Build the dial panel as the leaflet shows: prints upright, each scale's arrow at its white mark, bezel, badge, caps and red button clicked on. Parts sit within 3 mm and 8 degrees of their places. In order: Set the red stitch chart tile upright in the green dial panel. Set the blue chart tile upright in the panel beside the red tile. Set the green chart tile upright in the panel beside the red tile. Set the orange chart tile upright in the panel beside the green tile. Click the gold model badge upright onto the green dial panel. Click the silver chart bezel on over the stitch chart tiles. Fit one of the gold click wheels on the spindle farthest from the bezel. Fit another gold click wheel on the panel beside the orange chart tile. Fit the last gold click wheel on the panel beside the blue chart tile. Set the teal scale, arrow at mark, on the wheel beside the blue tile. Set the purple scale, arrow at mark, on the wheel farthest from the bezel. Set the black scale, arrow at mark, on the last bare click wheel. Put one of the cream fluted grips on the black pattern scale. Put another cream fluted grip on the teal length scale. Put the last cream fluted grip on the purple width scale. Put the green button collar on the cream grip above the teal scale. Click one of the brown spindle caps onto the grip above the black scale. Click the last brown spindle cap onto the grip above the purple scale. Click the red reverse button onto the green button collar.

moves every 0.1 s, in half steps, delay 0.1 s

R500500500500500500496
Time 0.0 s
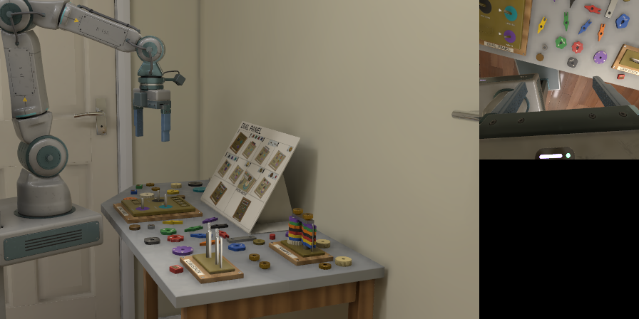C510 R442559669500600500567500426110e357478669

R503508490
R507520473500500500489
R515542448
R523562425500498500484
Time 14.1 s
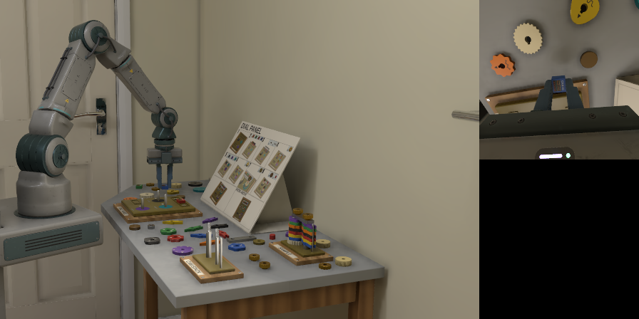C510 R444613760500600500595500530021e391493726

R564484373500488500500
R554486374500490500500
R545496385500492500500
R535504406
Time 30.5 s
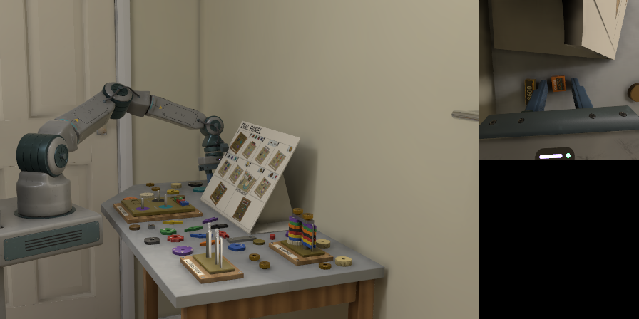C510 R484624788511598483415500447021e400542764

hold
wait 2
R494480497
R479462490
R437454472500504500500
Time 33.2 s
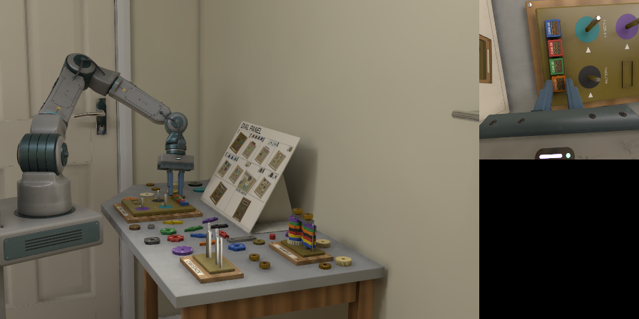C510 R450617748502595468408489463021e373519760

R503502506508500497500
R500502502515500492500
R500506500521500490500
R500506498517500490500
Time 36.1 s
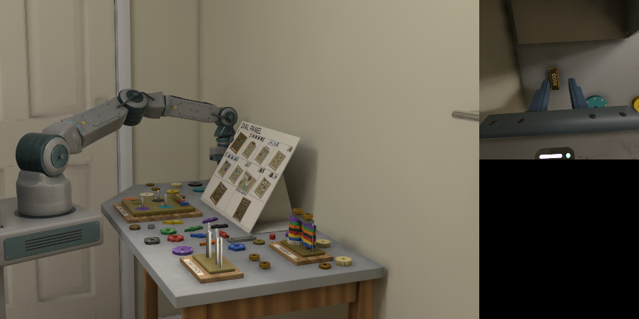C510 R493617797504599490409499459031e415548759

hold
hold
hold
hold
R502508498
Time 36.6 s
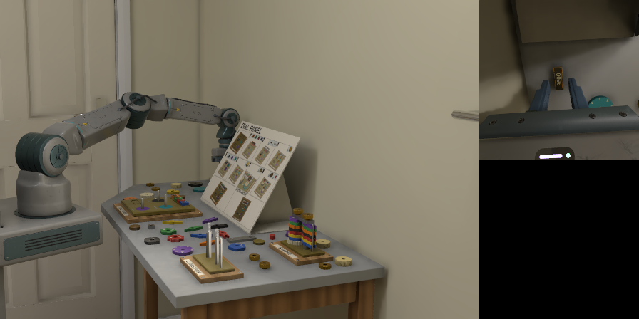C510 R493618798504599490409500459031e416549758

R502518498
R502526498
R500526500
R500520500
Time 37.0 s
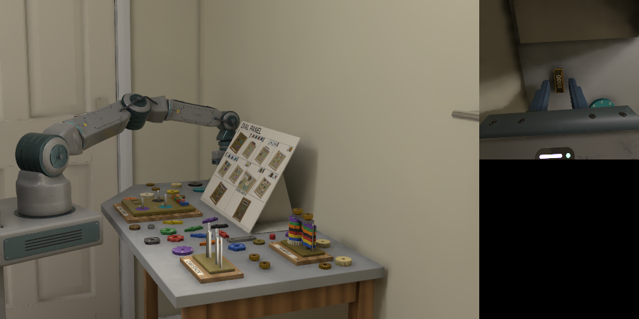C510 R494622797504599490409500459031e416551759

R500514500
hold
R500504500
hold
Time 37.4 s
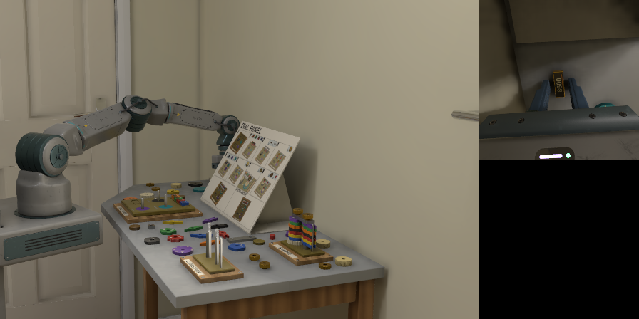C510 R494624797504599490409500459031e416552759

R500500500500500500469
hold
hold
hold
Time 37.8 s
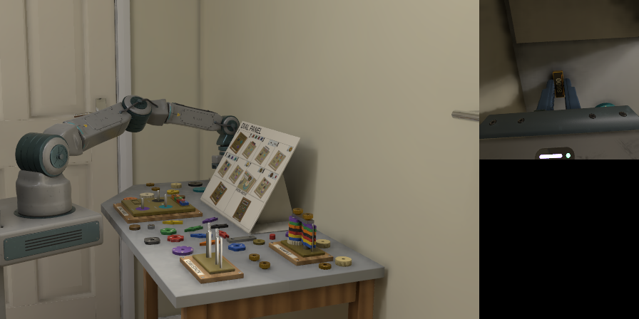C510 R494624797504599490409500459015e416552759

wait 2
R494482499
R479466494
R442462484
R403474473500502500500e388420529
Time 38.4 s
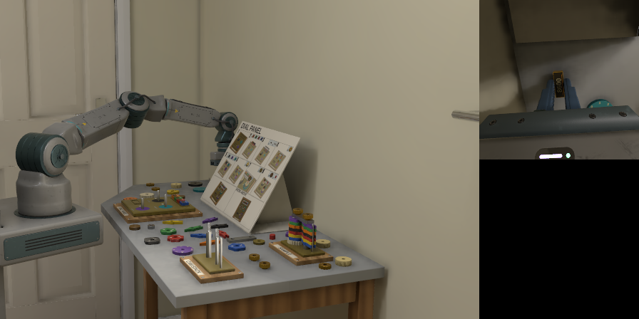C510 R489619796504599491409500459015e410545760

R378482468e370416525
R372484464e373422513
R375486456e383424498
R376486450e390428487
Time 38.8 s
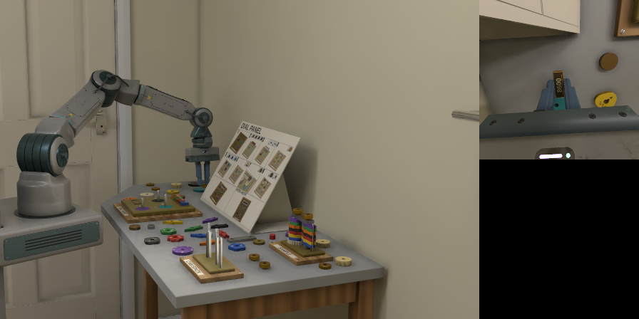C510 R465616789504600491408501460015e385529763

R383486439e399430476
R392484428498502500500e408430465
R403484415e419432456
R412484404e430432447
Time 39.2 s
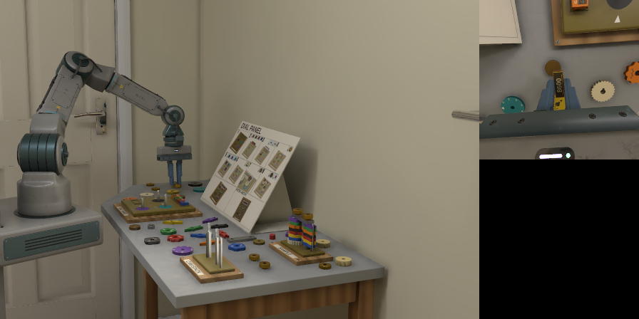C510 R443613775504599491408501461015e366514756

R423486393e444434441
R432486386e455436436
R442486381e465440433
R446488385500502500500e473444430
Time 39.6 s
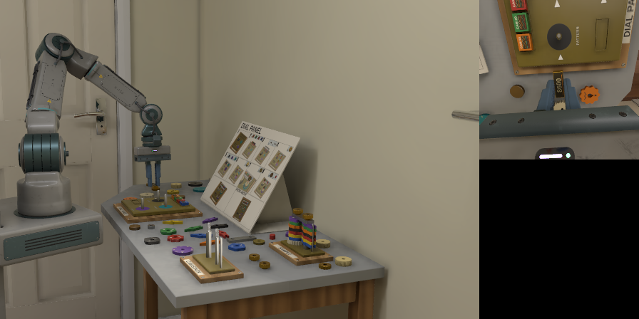C510 R429611753504599491408500461015e357501743

R454498396
R461508415
R477518446
R489520471
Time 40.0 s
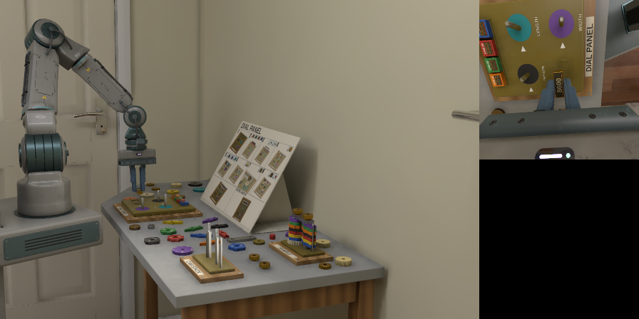C510 R421612736504600491408501461015e355494733

R497514490
hold
R500500500
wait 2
R500506500491502509500
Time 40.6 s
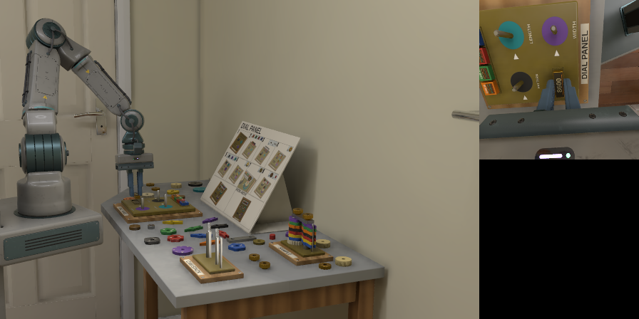C510 R421614735504599491408500462015e356494734

R500510502483502516500
R500516502483502516500
R500514500489500511500
R500510498
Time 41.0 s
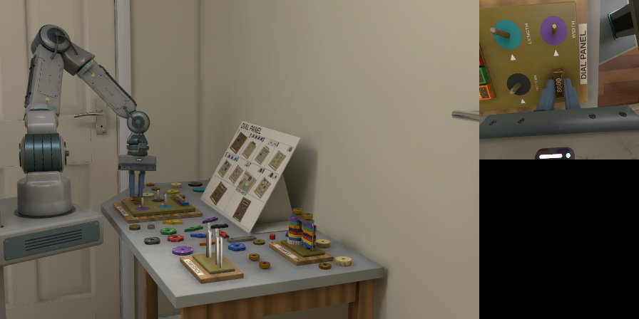C510 R421616735496598482408489463015e358500742

R502506502
R501502506
R503500508502500500500
R503502506506500495500
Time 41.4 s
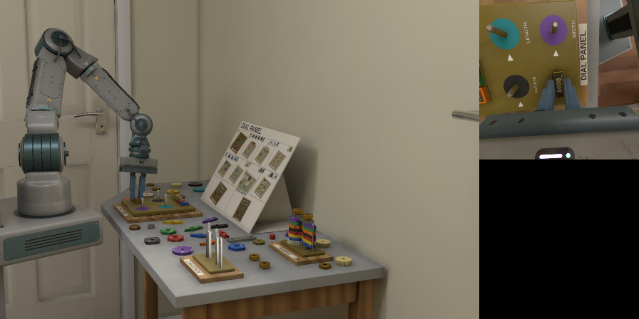C510 R421617735494598480408487463015e359501744

R500502504513500489500
R500504502517500484500
R500506500515500486500
hold
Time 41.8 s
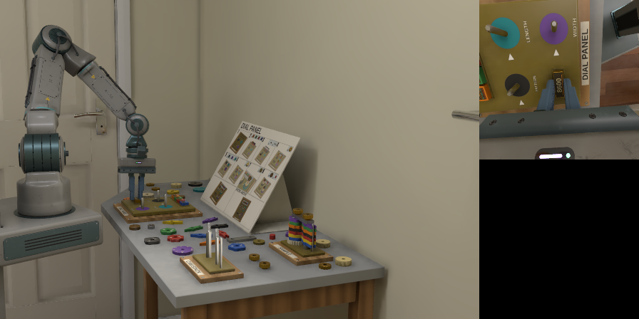C510 R421617735501599488407496462015e358497738

R500502500504500498500
R500502500
hold
hold
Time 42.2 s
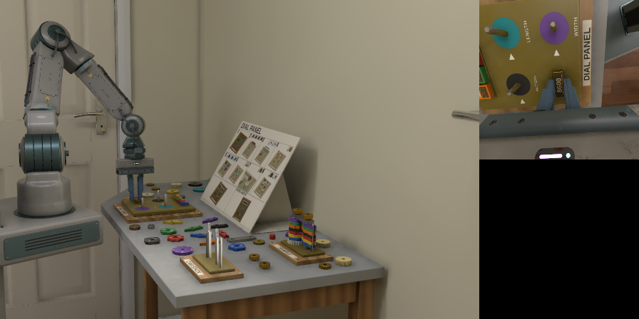C510 R421618735503599490407500462015e358496737

R500508500
R500514500
R500518500
R500522500
hold
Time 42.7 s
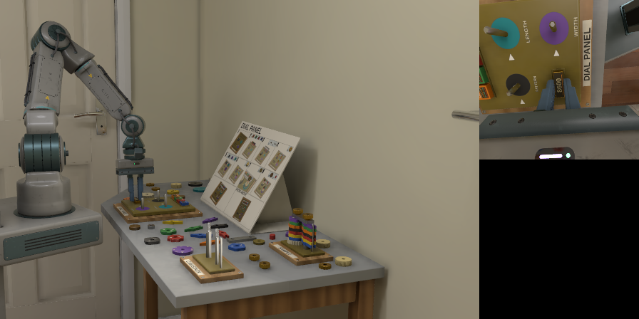C510 R421618735503599490407500462015e359496738

hold
R500514500
R500508500
R500504500
R500500500
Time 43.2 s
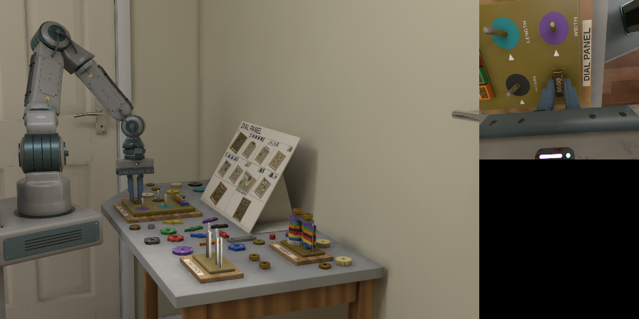C510 R421618735503599490407499462015e358496737

R500498500
hold
hold
R500498500500500500510
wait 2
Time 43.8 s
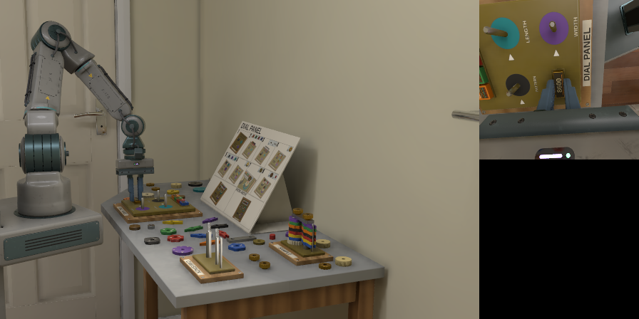C510 R421618735503599490407500462025e358496737

hold
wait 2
R500496500
R500486500e494490505
R500472500e496474504
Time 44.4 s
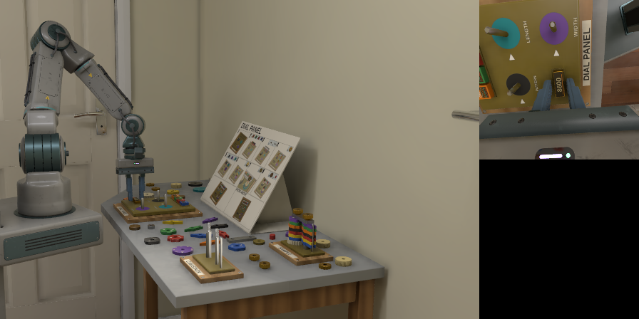C510 R421617735503599490407499462025e358495737

R500456500e496460502
R502446500e495452494
R500444500e493452493
R500452500e498454496
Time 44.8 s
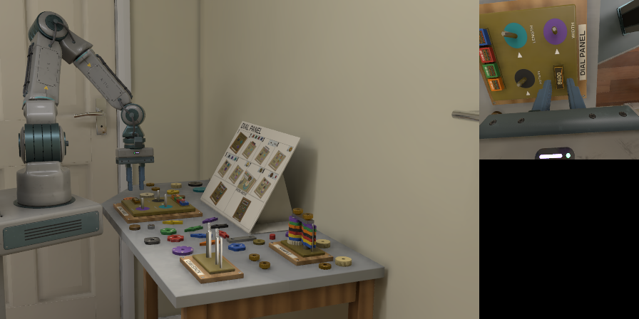C510 R421606735503599491407500462025e357486736

R500458500e500456500
R500460500e502458502
R500458500e500458502
R500458500e500456502
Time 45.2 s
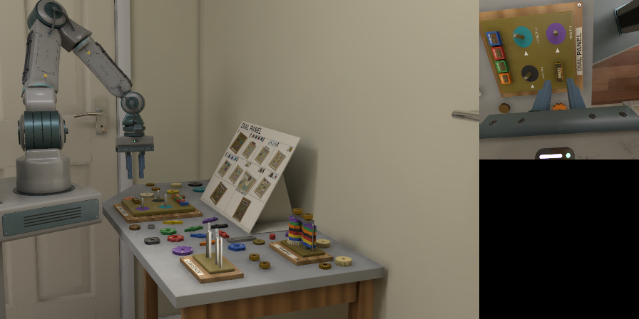C510 R421598735503599490407500462025e357477736

R500458500e500456502
R500458500e500456502
R500462498e502458504
R500470500e507462507
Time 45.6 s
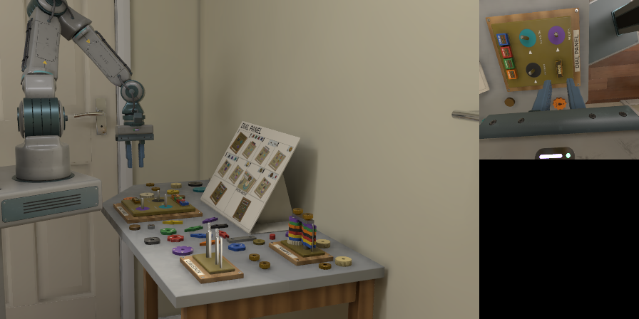C510 R421589735503599490407500462025e357469737

Re507478507
hold
hold
hold
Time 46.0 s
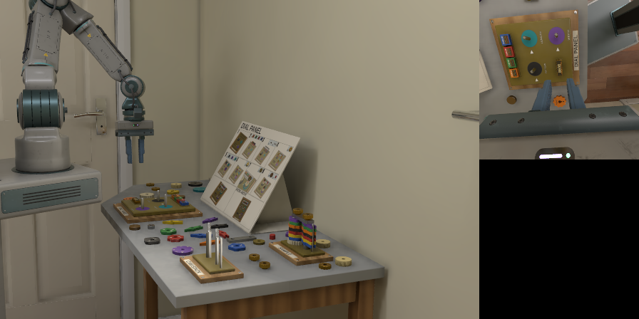C510 R421588735503599490407499462025e358466738

hold
hold
R492504519
R482510542500498500507
R469520577502496500500
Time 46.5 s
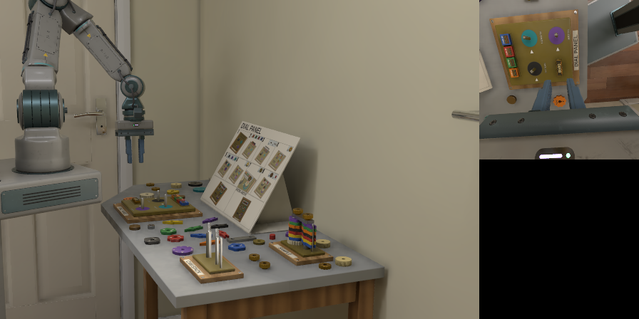C510 R420588738503599491407499462025e356467739

R460528602502494500506
R451532617502492502500
R450532622502492502508
R452530621504492502500e462548538
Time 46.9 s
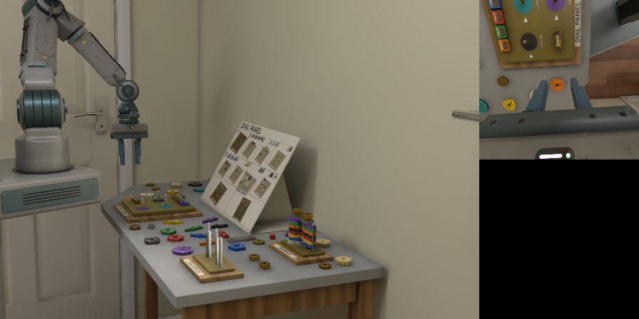C510 R411594758503600491409499458046e348475746

R452532621506490501508e463550536
R450532624506488501500
R450532624504488502508
R452530621504490502500
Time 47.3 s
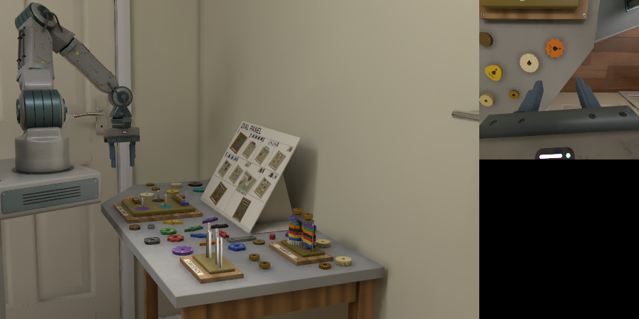C510 R401600782503600494412500452062e341486753

R452532621504490504500
R452532621506488503500e487560535
R454532621504488502500
R452532621504490502500
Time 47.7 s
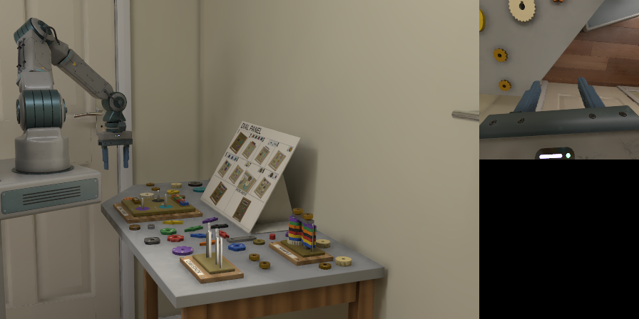C510 R391607806501600497416499445062e338498760

R452532623504490502500
R454532621504490504500
R454530619504492502500
R460526606504494502500e517580530
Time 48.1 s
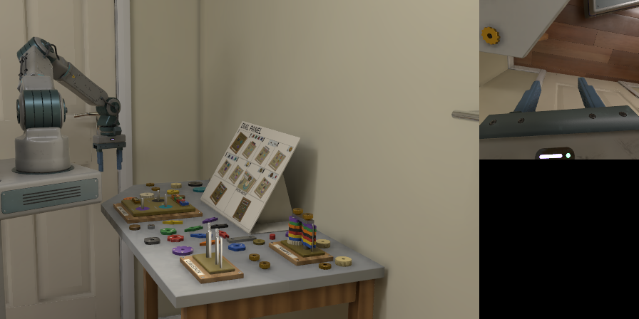C510 R381613830500600498420499440062e340513768

R467522590504496502500
R478516562
R488510539502498500500
R496502519
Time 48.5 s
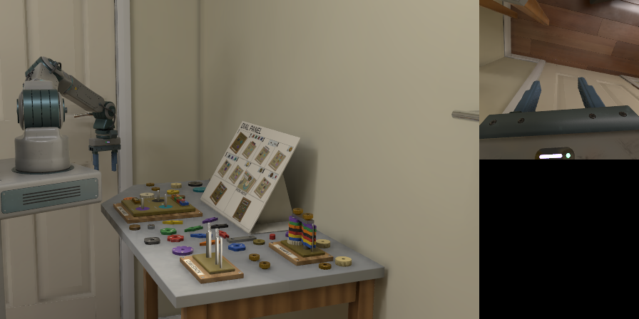C510 R374618846500600499422499438062e344525772

hold
hold
R502500500
hold
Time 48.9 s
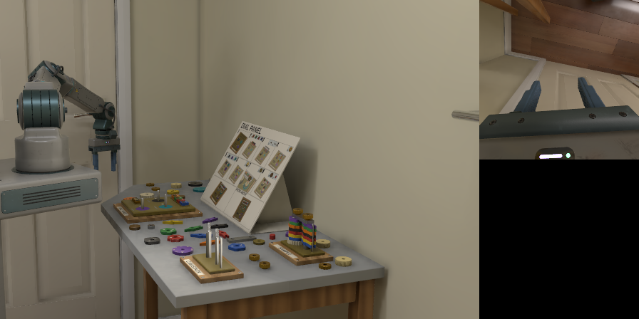C510 R374618848500600500422500437062e344526772

B502500496
B507500486
B514500469
R506500501 B521499451
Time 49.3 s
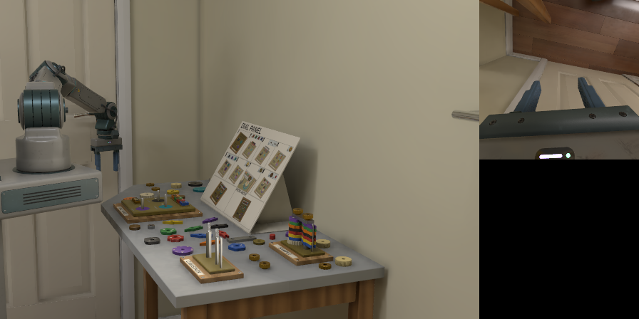C510 R381618849500600500420500440062e349526774

R508500499 B527498437
B532498428
B534498425
R500500500 B535497423
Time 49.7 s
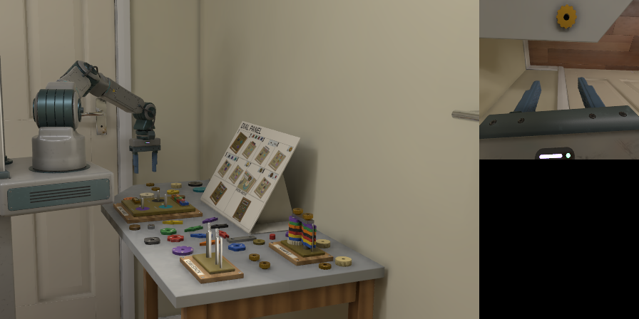C510 R424618848500600500410500456062e379526780

B533497425
B531498432
B526498445
B520499458
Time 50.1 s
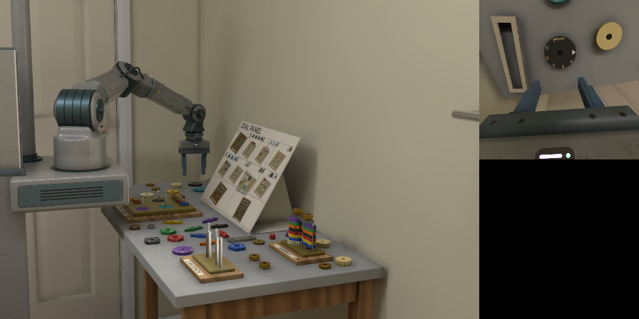C510 R467618838500600500404500474062e410526781

R498498500 B512499472
R496498500
R494498503
hold
